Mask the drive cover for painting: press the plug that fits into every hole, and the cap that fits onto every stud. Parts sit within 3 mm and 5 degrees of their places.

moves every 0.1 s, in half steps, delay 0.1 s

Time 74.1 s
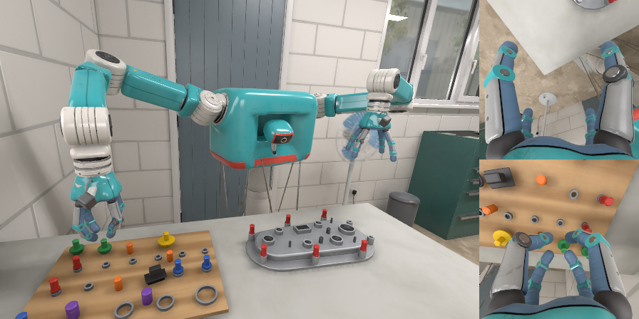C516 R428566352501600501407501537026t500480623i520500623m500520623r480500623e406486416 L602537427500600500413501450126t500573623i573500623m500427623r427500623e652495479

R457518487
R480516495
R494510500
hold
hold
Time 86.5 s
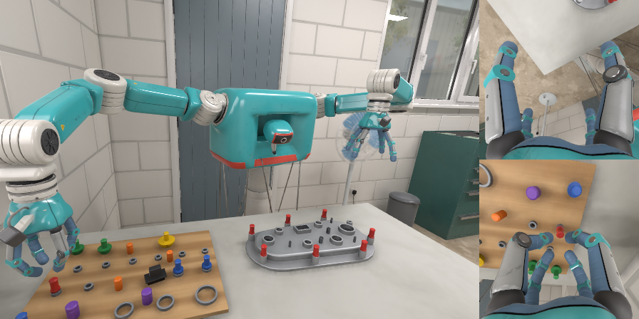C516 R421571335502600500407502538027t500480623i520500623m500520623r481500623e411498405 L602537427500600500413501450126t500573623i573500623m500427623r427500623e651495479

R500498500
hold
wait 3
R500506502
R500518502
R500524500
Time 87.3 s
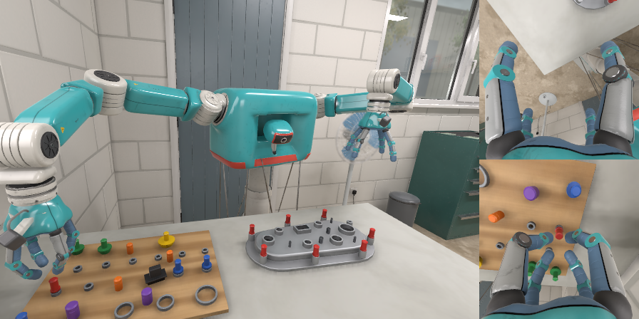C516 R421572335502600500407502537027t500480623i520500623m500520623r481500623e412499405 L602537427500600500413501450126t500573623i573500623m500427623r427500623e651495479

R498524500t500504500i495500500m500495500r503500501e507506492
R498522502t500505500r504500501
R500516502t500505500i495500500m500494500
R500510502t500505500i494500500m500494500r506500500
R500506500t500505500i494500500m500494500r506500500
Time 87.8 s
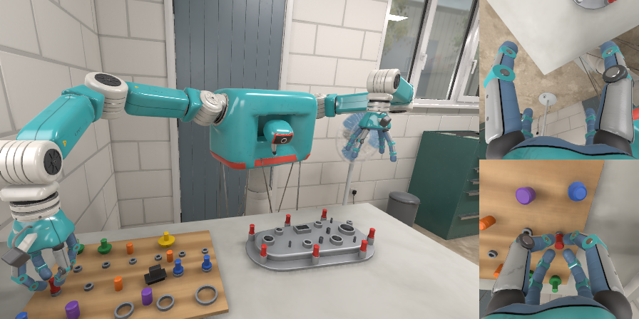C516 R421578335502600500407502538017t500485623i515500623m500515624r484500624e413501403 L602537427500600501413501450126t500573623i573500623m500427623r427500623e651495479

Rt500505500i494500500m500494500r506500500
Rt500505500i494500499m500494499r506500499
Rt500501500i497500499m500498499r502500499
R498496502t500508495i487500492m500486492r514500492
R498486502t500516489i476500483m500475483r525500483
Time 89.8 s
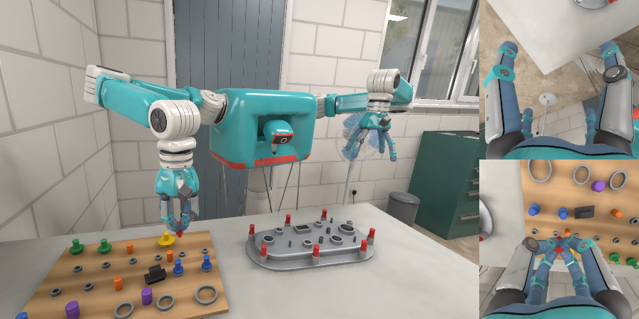C516 R477561358501600501407501538005t500491622i509500622m500510623r490500623e419496398 L602536427501600500413501450126t500573623i573500623m500427623r427500623e651495479

R603498541502500500500
R603498541
R603498541
R603498541
R603498543
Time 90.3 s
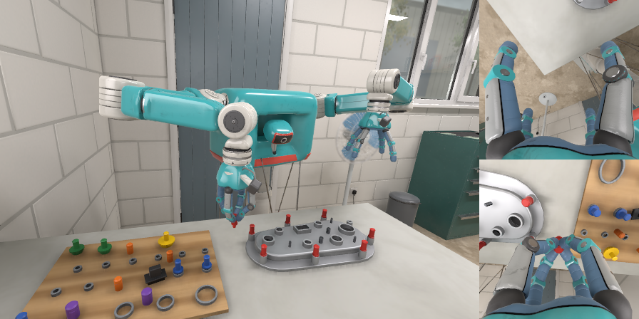C516 R505561370500600502407500538005t500491622i509500622m500510623r490500623e437503386 L602537427500600501413501450126t500573623i573500623m500427623r427500623e651495479

R603498541e591512464
R603498541e596512470
R601498543e602514477
R601498543502502500500
R601498541
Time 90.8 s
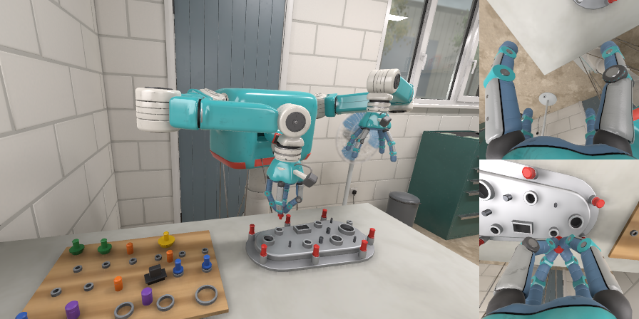C516 R533561381500600502407499538005t500491622i509500622m500510623r490500623e463507379 L602537427501600501413501450126t500573623i573500623m500427623r427500623e651495479

R601498541500500500500
R601498541
R603496543
R603496543
R601500541500500500500
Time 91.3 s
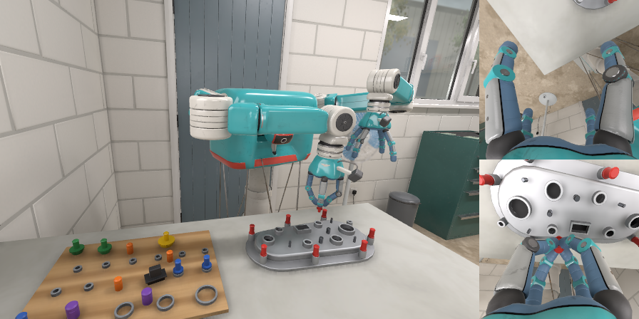C516 R561561393499600503408498538005t500491622i509500622m500510623r490500623e492508382 L602537427501600501413501450126t500573623i573500623m500427623r427500623e651495479

R596504539i472500479m499470476
R580514533
R560524526
R535526516
R514520507500500500500
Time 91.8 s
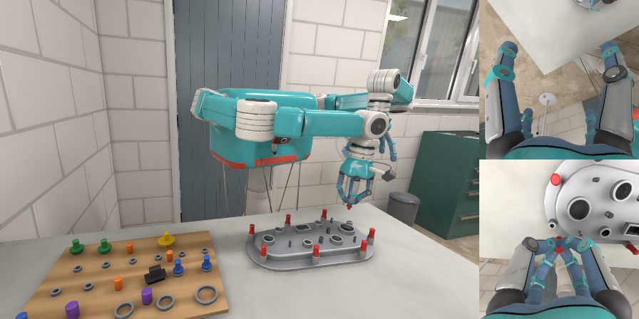C516 R583565402499600503408498538005t500491622i509500622m500510623r490500623e511511390 L602537427500600501413501450126t500573623i573500623m500427623r427500623e651495479

R502510502
R498502502
hold
hold
R498504502
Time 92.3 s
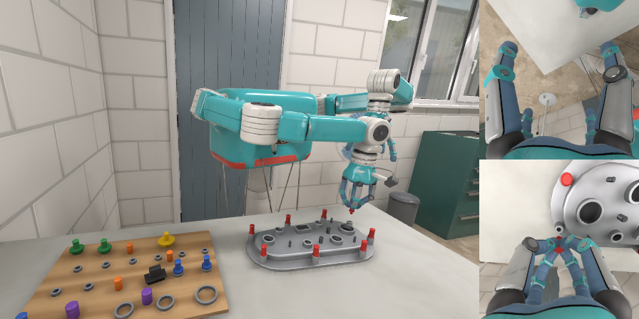C516 R583568402498600503408497538005t500491622i509500622m500510623r490500623e511512391 L602537427500600501413501450126t500573623i573500623m500427623r427500623e651495479

R498514502
R500518502498500498500
R500518500
R498514502
R498510502
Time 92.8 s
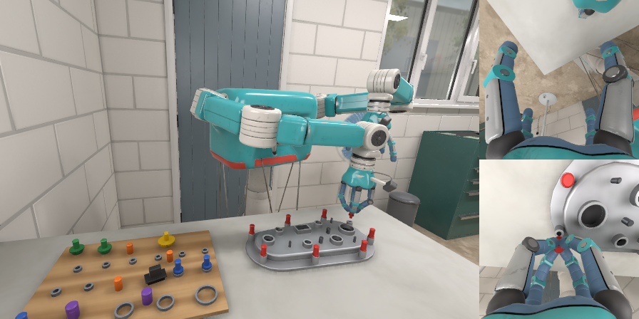C516 R583572402499600503408498538005t500491622i509500622m500510623r490500623e511515391 L602537427500600501413501450126t500573623i573500623m500427623r427500623e651495479

R498508502
R498508502
R500508502
R498512502
R496516500
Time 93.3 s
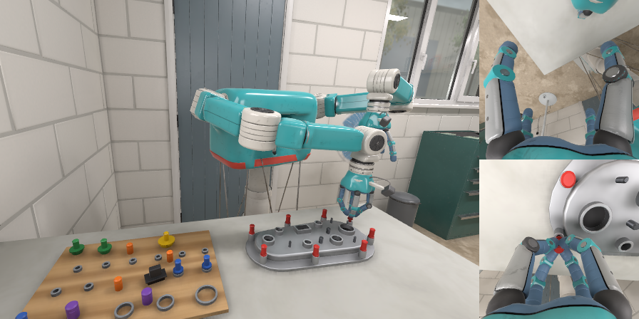C516 R583574402500600502408499538005t500491622i509500622m500510623r490500623e511516391 L602537427500600500413501450126t500573623i573500623m500427623r427500623e651495479

R496522500500500502500
R494526500
R494528502i471500477m500470477
R494522502
R494522502
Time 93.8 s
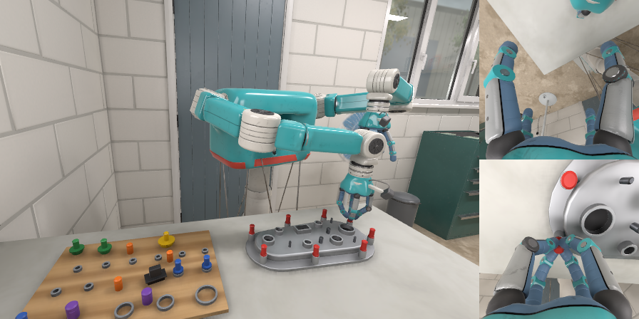C516 R583576402500600502408499538005t500491622i509500622m500509622r490500622e511517391 L602537427501600500413501450126t500573623i573500623m500427623r427500623e652495479

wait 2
R494516502t500510494i484500490m500484490r517500490
R496510502t500501500i499500500m500499500r501500500
R496504502t500499500i501500500m500501500r499500500
R498498502t500497500i502500500m500502500r498500500
Rt500497499i503500499m500503499r497500499
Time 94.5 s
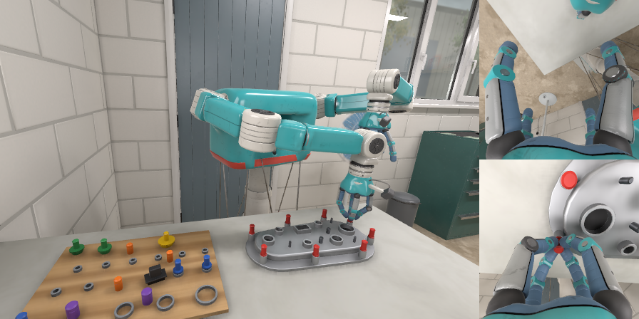C516 R583576402499600502408498538010t500488623i511500623m500511623r488500623e511516391 L602537427500600501413501450126t500573623i573500623m500427623r427500623e651495479

R498498502t500492500i509500500m500509500r492500500
R498496502t500491500i511500500m500510500r490500500
R498492502t500493501i508500501r492500501
R500482500
R498472500m500502500r499500500
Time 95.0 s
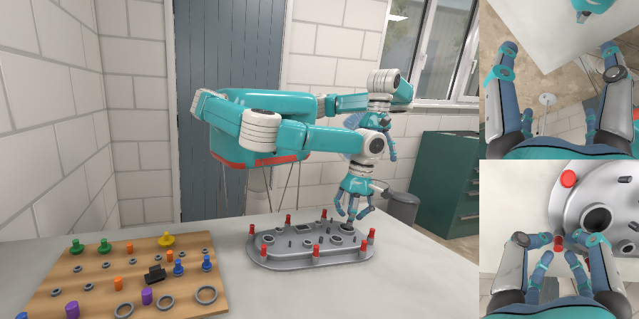C516 R583575402499600502408498538029t500479623i521500623m500521623r479500623e511516391 L602537427500600501413501450126t500573623i573500623m500427623r427500623e651495479

R486460497
R468452492r501500500
R441458482t500506498i492500497m500492497r509500497
R416472472t500502500i499500500m500498500r501500500
R402486469t500507497i490500496m500491496r510500496
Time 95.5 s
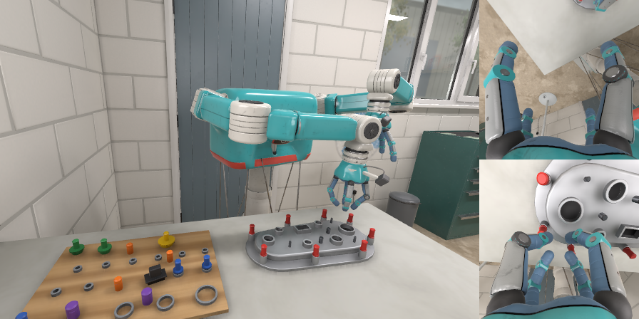C516 R571565397499600502408498538023t500482622i517500622m500518621r483500622e499510384 L602537427500600501413501450126t500573623i573500623m500427623r427500623e651495479

R400494469500502498500t500498501i503500501m500502501r497500501
R400498469
R398498467m500504503
R398498467500502502500
R398498467i501500501m500501501
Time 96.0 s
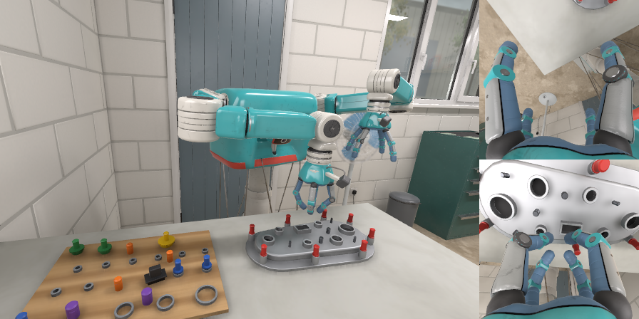C516 R544565388500600502408499540026t500480623i520500623m500520623r481500623e471509379 L602537427500600501413501450126t500573623i573500623m500427623r427500623e651495479

R398496467
R398496467500500500500
R398498467
R398498469500502500500
R398496469
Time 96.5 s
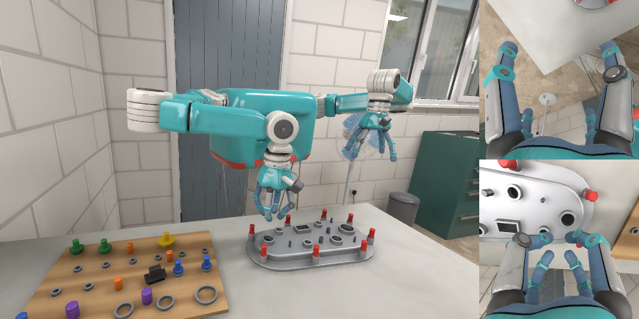C516 R517565378500600502409500541026t500480623i520500623m500520623r480500623e444506383 L602537427500600501413501450126t500573623i573500623m500427623r427500623e651495479

R400496467
R398496467498502500500
R398496467
R398498467
R398500467
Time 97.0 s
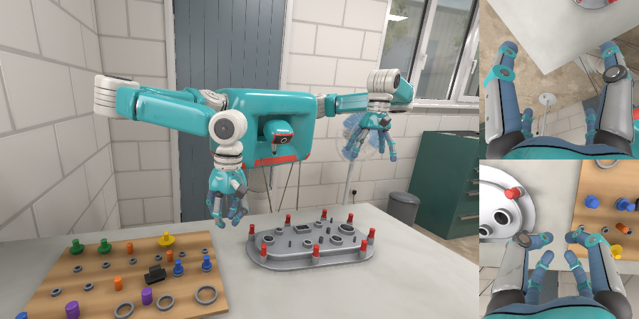C516 R490565368501600501409500542026t500480623i520500623m500520623r480500623e422499395 L602537427500600501413501450126t500573623i573500623m500427623r427500623e651495479

R400504467
R404508469500502500500
R420518475
R439524482
R463524489498500502500
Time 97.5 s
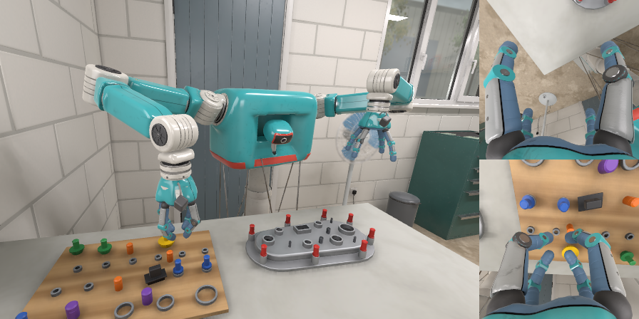C516 R467569360502600501410501543026t500480623i520500623m500520623r480500623e413495404 L602537427500600500413501450126t500573623i573500623m500427623r427500623e652495479

R484518497
R494510500
hold
R500498502
hold
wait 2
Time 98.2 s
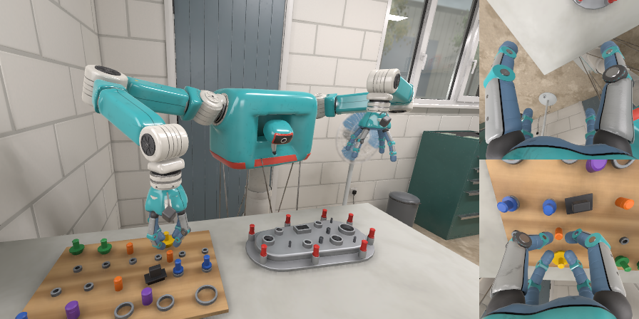C516 R465572359501600500410501543026t500480623i520500623m500520623r480500623e412495405 L602537427500600501413501450126t500573623i573500623m500427623r427500623e651495479

R500506502
R500516502
R500524502
R500524502t500504500i495500500m500495500r503500500
R500522502t500505500r504500500
R498516502t500505500i494500500m500494500r504500500
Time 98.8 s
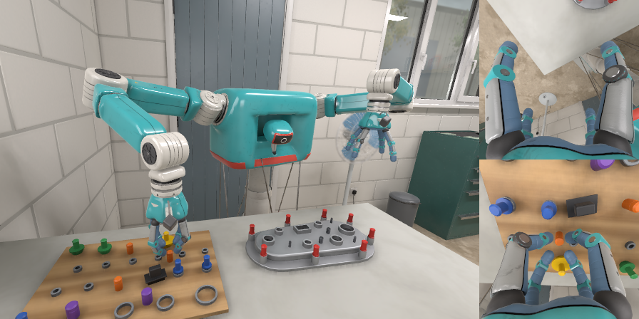C516 R466578359501600500410501543023t500482623i518500623m500518624r481500623e413498403 L602537427500600501413501450126t500573623i573500623m500427623r427500623e651495479

R498510502t500505500i494500500m500494500r504500500
R498506502t500505500i494500500m500494500r504500500
R500502500t500505500i494500499m500494499r504500500
Ri494500499r505500500
Rt500500499i499500499m500499499r505500500
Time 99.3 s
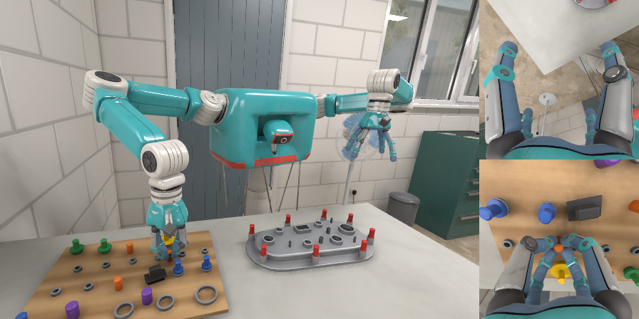C516 R465580359501600500410501543011t500488624i511500624m500512624r486500623e413499403 L602537427500600500413501450126t500573623i573500623m500427623r427500623e651495479

R500496502t500507496i490500494m500489494r509500495
R500486502t500519488i473500481m500472481r525500483
R500472502t500528480i463500467m500462467r535500469
R508448503t500523484i469500475m500468475r529500477
R522432503t500522485i470500476e504472502
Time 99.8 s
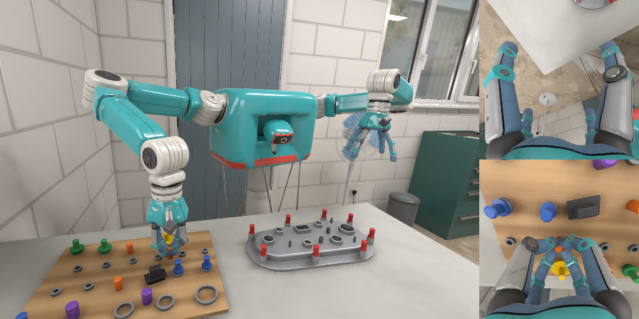C516 R466577360501600500410501543007t500490623i509500622m500510623r489500622e413496404 L602537427500600501413501450126t500573623i573500623m500427623r427500623e651495479

R550432507500502498500e517482487
R575446511502504500500
R595466512
R607482513502504500500
R611492516
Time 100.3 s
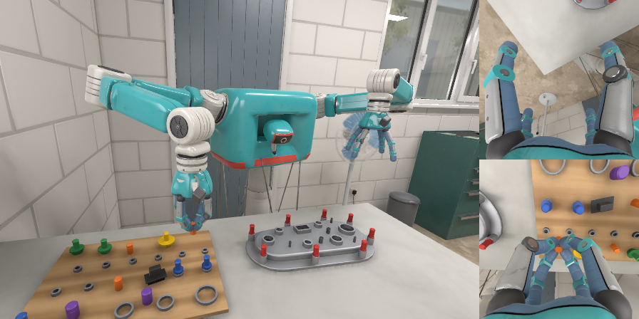C516 R484563362500600501410500544007t500490623i510500623m500510623r489500622e422498395 L602537427501600500413501450126t500573623i573500623m500427623r427500623e651495479

R611498516500504500500
R609500515500504500500
R609500515502504500500
R609498515500504500500
R605500517500504500500
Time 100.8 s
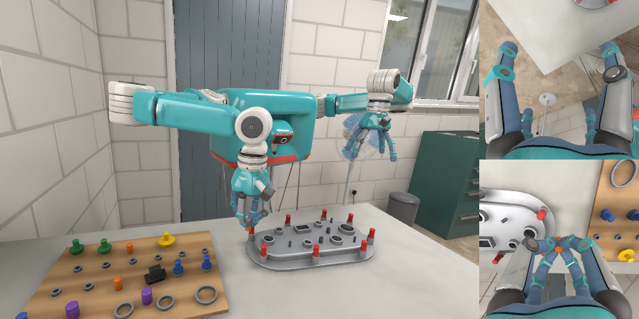C516 R514563367500600502412499548007t500490623i510500623m500510623r489500622e445505382 L602537427501600500413501450126t500573623i573500623m500427623r427500623e651495479

R591506514500504500500
R571510511
R546514507500502500500
R522516505
hold
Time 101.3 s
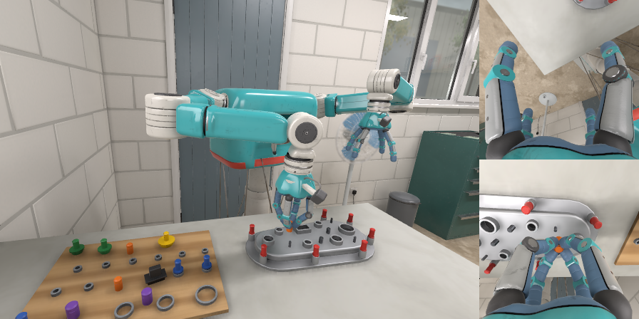C516 R533566370499600503413498550007t500490623i510500623m500510623r489500622e461510379 L602537427500600501413501450126t500573623i573500623m500427623r427500623e651495479

R500500502
R498498502500500500500e500494500
hold
hold
R498504502496500500500
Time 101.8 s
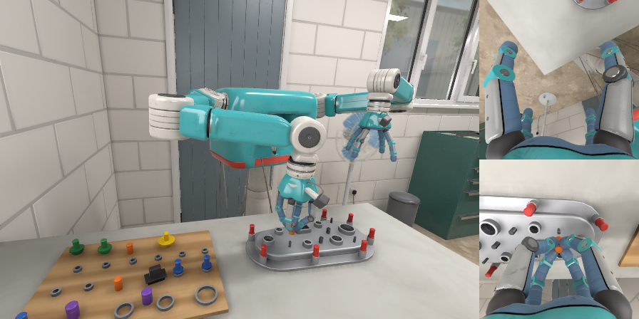C516 R533567370499600503414498550007t500490623i510500623m500510623r489500622e461509379 L602537427500600500413501450126t500573623i573500623m500427623r427500623e652495479

R498510502494500498500
R498514504494500498500
R498512504494500498500
R500508502
R498506500
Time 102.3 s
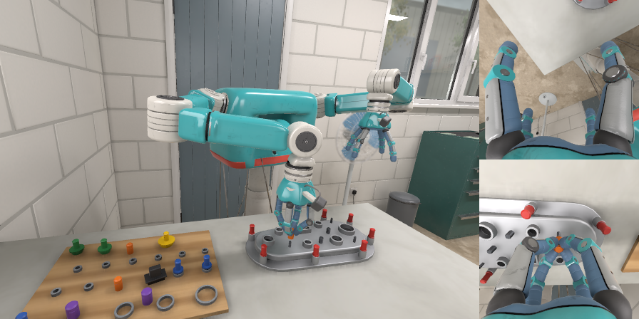C516 R533570370501600498414502550007t500490623i510500623m500510623r489500622e460510379 L602537427500600501413501450126t500573623i573500623m500427623r427500623e652495479

R498506502
R498508502
R500510502
R500510502m501469476
R500512502
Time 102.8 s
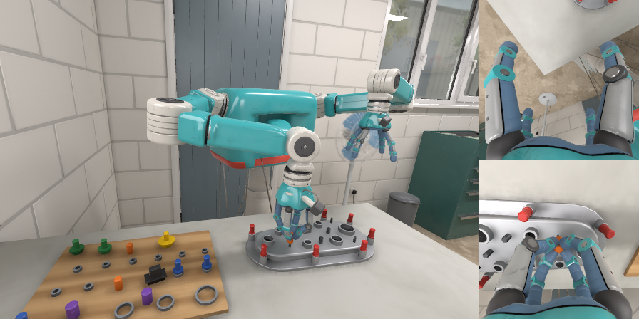C516 R533573370501600498414502550007t500490623i510500623m500510623r489500622e460512379 L602537427500600501413501450126t500573623i573500623m500427623r427500623e652495479

R498512502
R498512502
R496514502500500502500
R494518504
R494526504502500502500t500524482i467500472m501466472r532500473
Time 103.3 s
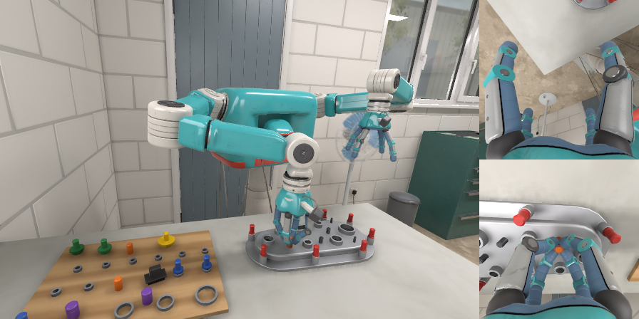C516 R533576370501600498414502550007t500490623i510500622m500510623r489500622e460513379 L602536428500600500413501450126t500573623i573500623m500427623r427500623e652495479

R494526504t500527479i464500467m501463467r534500469
Rt500529476i461500462m500461461r537500465
hold
Rr536500465
Rt500523484i468500474m500467474r530500476
R494516502t500508495i487500493m500487493r512500493
R494510502t500499500i501500500m500501500r499500500
R496506502t500498500i502500500m500502500r499500500
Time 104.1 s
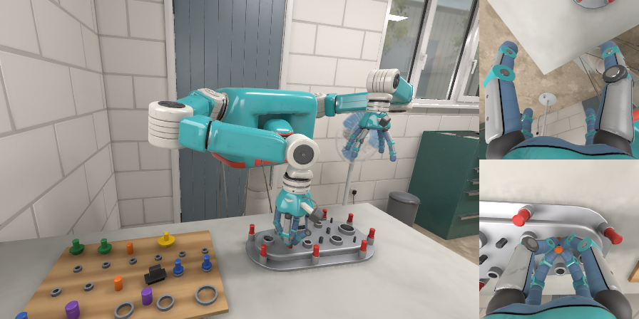C516 R533576370501600498414502550008t500489622i510500623m500510623r489500622e460514379 L602537428500600500413501450126t500573623i573500623m500427623r427500623e652495479

R498500502500500500500t500497500i503500500m500503500r498500500
R498498502t500497500i504500500m500503500r497500500
R498496502t500491500i510500500m500510500r491500500
R498494502m500508500r489500500
R498492502r494500501
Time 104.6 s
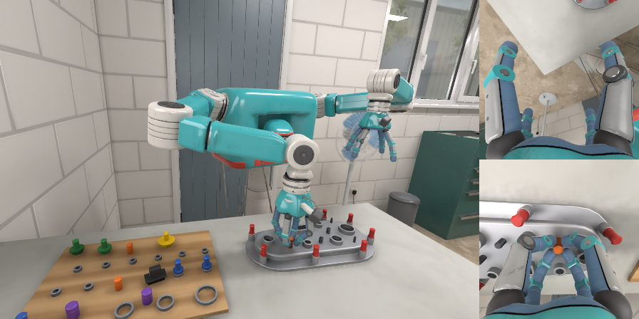C516 R533576370501600498414501550021t500482623i517500623m500517623r483500622e460514379 L602537427500600501413501450126t500573623i573500623m500427623r427500623e651495479

R500482502
R498472502
R486458499
R466450498t500502500i498500500m500499500r502500500
R436458500t500507498i489500496m500489496r511500496
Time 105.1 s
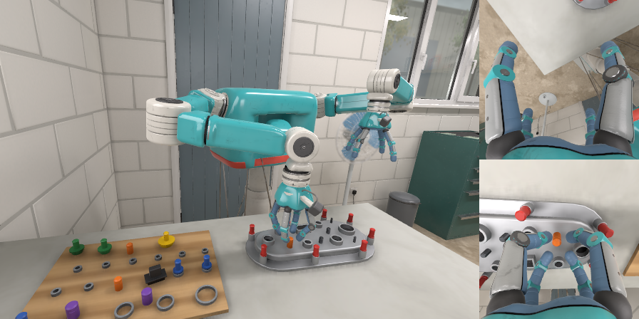C516 R531570370501600498414502550029t500478623i522500623m500521623r478500623e456509380 L602537427500600501413501450126t500573623i573500623m500427623r427500623e652495479

R410472500t500502500i498500500m500499500r502500500
R394486497t500509496i487500494m500486494r514500494
R390494497502500500500t500498501i504500502m500504502r496500502
R390496497
R392496497
